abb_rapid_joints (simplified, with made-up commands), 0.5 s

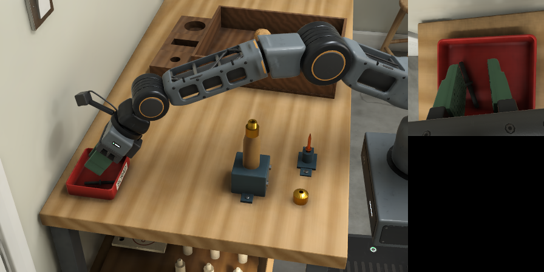R joints -16 54 52 0 34 -165, 762 195 50, 61 17 -77, 7 -98 -16, 29. Torso joints 356. Base. Camera 418 1068 835, 11 -77 -62, -99 -12 -2
MoveAbsJ [-15.5,54.2,51.9,0.1,34.2,-165.4], v10, fine, tool0;
g_MoveTo 28.6;
Set_torso [355.6];
Set_base [0.0,0.0,0.0];

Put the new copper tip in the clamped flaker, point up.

MoveAbsJ [-15.8,38.8,63.5,0.3,45.3,-165.7], v300, fine, tool0;
